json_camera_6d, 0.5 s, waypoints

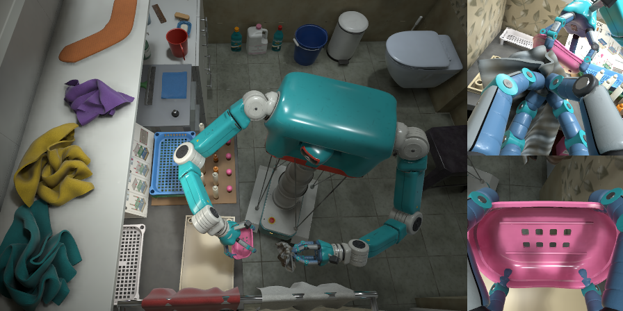R 35 310 1076, 57 52 64, -57 81 -14, 101, tips 0 -58 122, 55 0 122, 0 56 122, -56 0 122. L 209 333 1027, -100 0 1, -1 -75 -66, 2, tips 0 8 123, 9 0 122, 0 -7 120, -8 0 122. Base. Camera 1316, 1 -42 -91
{"right": {"position": [0.035, 0.310, 1.076], "rotation": [0.588, 0.289, -0.756, -0.575, 0.807, -0.138], "gripper": 0.101, "thumb": [0.000, -0.058, 0.122], "index": [0.055, 0.000, 0.122], "middle": [0.000, 0.056, 0.122], "ring": [-0.056, 0.000, 0.122]}, "left": {"position": [0.209, 0.333, 1.027], "rotation": [-0.004, 0.664, -0.748, -0.009, -0.748, -0.664], "gripper": 0.002, "thumb": [0.000, 0.008, 0.123], "index": [0.009, 0.000, 0.122], "middle": [0.000, -0.007, 0.120], "ring": [-0.008, 0.000, 0.122]}, "base": [0.000, 0.000, 0.000]}

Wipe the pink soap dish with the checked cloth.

{"right": {"position": [-0.038, 0.332, 1.140], "rotation": [0.647, 0.542, -0.536, -0.716, 0.674, -0.183], "gripper": 0.086, "thumb": [0.000, -0.039, 0.123], "index": [0.029, 0.000, 0.121], "middle": [0.000, 0.029, 0.121], "ring": [-0.030, 0.000, 0.121]}, "left": {"position": [0.209, 0.334, 1.027], "rotation": [-0.004, 0.663, -0.748, -0.008, -0.748, -0.663], "gripper": 0.000, "thumb": [0.000, -0.025, 0.093], "index": [-0.031, 0.000, 0.078], "middle": [0.000, 0.031, 0.081], "ring": [0.031, 0.000, 0.079]}, "base": [0.001, 0.000, 0.000]}
